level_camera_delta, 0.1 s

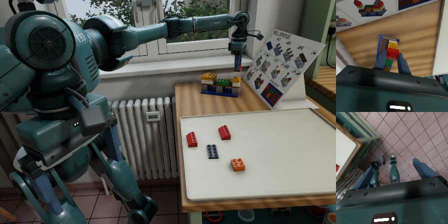R -148 239 253, 0 100 0, -53 0 -85, 110. L 303 320 996, 0 100 -1, -46 0 -89, 30. Base. Camera 1315, -4 47 88, 100 9 0

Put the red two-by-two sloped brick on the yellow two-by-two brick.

L500504499500500500470 B500500500
